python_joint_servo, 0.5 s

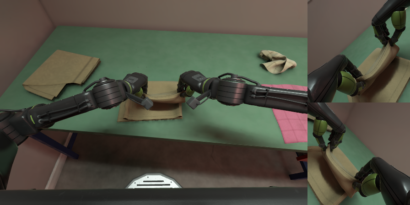R joints 71 57 -93 127 25 -46 67, 453 -113 928, 20 18 -96, 86 44 27, 1, tips 17 34 124, 21 50 125, 4 49 126, -13 47 122, -28 49 109. L joints 48 37 -68 124 19 -70 58, 451 34 923, 20 -14 -97, -89 38 -24, 5, tips 16 -29 124, 19 -48 125, 5 -48 126, -13 -47 122, -28 -49 109. Torso joints 443. Base. Head -1 57. Camera 93 -1 1399, 55 0 -84, -1 -100 0
right.servo_j([1.234, 0.995, -1.617, 2.210, 0.434, -0.811, 1.169])
right.gripper.move(0.001)
right.move_thumb(0.017, 0.034, 0.124)
right.move_index(0.021, 0.050, 0.125)
right.move_middle(0.004, 0.049, 0.126)
right.move_ring(-0.013, 0.047, 0.122)
right.move_little(-0.028, 0.049, 0.109)
left.servo_j([0.846, 0.641, -1.192, 2.167, 0.340, -1.230, 1.008])
left.gripper.move(0.005)
left.move_thumb(0.016, -0.029, 0.124)
left.move_index(0.019, -0.048, 0.125)
left.move_middle(0.005, -0.048, 0.126)
left.move_ring(-0.013, -0.047, 0.122)
left.move_little(-0.028, -0.049, 0.109)
torso.move(0.443)
base.move(0.000, 0.000, 0.000)
head.move(-0.009, 0.989)

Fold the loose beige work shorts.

right.servo_j([1.017, 1.050, -1.622, 2.283, 0.096, -0.783, 1.302])
right.gripper.move(0.000)
right.move_thumb(0.017, 0.051, 0.118)
right.move_index(0.020, 0.037, 0.120)
right.move_middle(0.004, 0.045, 0.123)
left.servo_j([0.684, 0.689, -1.271, 2.240, 0.091, -1.153, 1.081])
left.gripper.move(0.000)
left.move_thumb(0.017, -0.046, 0.119)
left.move_index(0.019, -0.037, 0.120)
left.move_middle(0.005, -0.042, 0.123)
left.move_ring(-0.013, -0.048, 0.122)
left.move_little(-0.028, -0.050, 0.109)
head.move(-0.008, 0.988)
